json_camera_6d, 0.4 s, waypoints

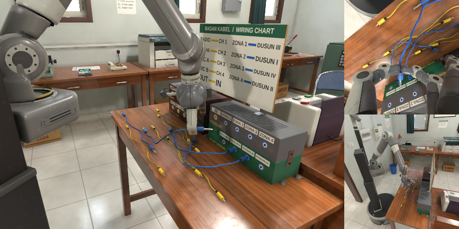R 76 51 809, 9 89 45, 14 -46 88, 1, tips 0 -16 158, 30 112 166, 0 9 159, -30 117 163. Base. Camera 494, 0 -93 -37
{"arm": {"position": [0.076, 0.051, 0.809], "rotation": [-0.986, 0.023, 0.163, 0.135, -0.457, 0.879], "gripper": 0.001, "thumb": [0.000, -0.016, 0.158], "index": [0.030, 0.112, 0.166], "middle": [0.000, 0.009, 0.159], "ring": [-0.030, 0.117, 0.163]}, "base": [0.000, 0.000, 0.000]}

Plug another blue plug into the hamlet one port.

{"arm": {"position": [0.114, 0.102, 0.868], "rotation": [-0.956, 0.163, -0.246, -0.294, -0.460, 0.838], "gripper": 0.000, "thumb": [0.000, -0.012, 0.157], "index": [0.030, 0.113, 0.166], "middle": [0.000, 0.004, 0.157], "ring": [-0.030, 0.117, 0.164]}, "base": [0.000, 0.000, 0.000]}
